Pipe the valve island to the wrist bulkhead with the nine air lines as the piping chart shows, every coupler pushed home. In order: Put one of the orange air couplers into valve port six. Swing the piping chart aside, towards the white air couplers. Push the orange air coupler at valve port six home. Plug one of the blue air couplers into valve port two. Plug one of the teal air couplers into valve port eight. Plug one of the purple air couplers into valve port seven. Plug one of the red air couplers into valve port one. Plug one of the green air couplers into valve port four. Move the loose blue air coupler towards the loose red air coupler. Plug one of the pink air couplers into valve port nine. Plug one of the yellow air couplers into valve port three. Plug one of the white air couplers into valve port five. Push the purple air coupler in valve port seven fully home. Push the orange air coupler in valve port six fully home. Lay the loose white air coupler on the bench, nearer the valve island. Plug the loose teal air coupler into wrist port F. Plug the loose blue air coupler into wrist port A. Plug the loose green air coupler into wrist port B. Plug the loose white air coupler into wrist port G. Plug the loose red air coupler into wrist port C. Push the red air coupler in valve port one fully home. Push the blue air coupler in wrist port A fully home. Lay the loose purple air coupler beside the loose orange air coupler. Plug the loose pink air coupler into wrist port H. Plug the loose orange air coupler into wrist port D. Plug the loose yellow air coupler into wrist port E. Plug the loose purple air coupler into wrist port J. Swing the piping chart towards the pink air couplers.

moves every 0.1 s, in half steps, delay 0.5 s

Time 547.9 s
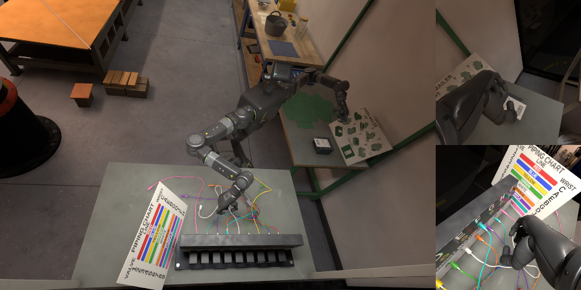C554 R554752325529593477407522471014t518527606i517568607m507543574r490540566l479540559e505711395 L735724483478593471421501561014t517473606i517432608m506456574r490459566l479461560e707711582

R528498512496468504500
R532498515496464504500
R536498515498460504500e492508510
R538500515498458502500e492508510
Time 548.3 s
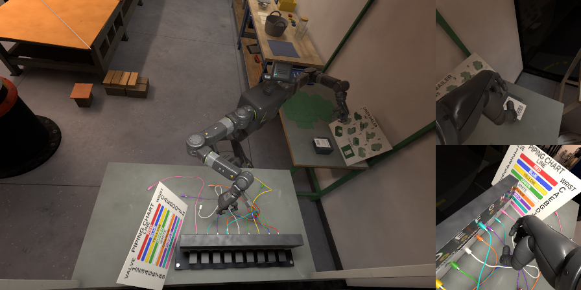C554 R554752325529593477407522471014t518527606i517568607m507543574r490540566l479540559e505711395 L735724483478593471421501561014t517473606i517432608m506456574r490459566l479461560e707711582

R536500515496458502500e490506512
R536498515496460502500e492504512 Le500496500
R536500517496460504500
R538500515496458502500
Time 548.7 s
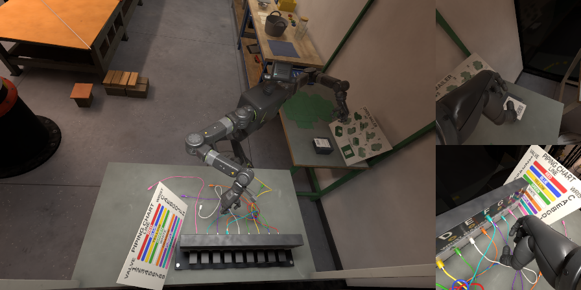C554 R559752328531593482415519451014t518527606i517568607m507543574r490540566l479540559e504711396 L735724483478593471421501561014t517473606i517432608m506456574r490459566l479461560e707711582

R536500515494458502500
R536498515494460502500
R536498515496460502500
R536498515496460500500
